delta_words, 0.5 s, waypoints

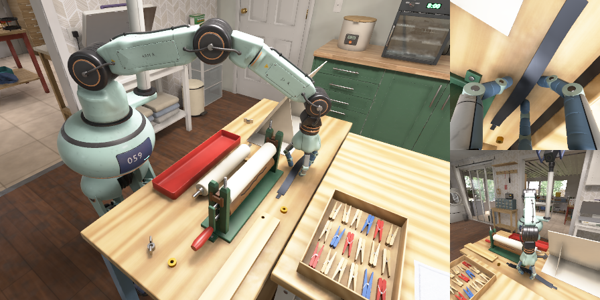R 279 575 705, -1 100 0, 82 0 -57, 48, tips 0 -32 146, 27 16 147, -28 16 147. Base. Camera 598, 1 58 81, 100 -2 0

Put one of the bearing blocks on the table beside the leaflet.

R left 45 up 185 away 5 close 6t500503501i498499499m502499500 B500500500
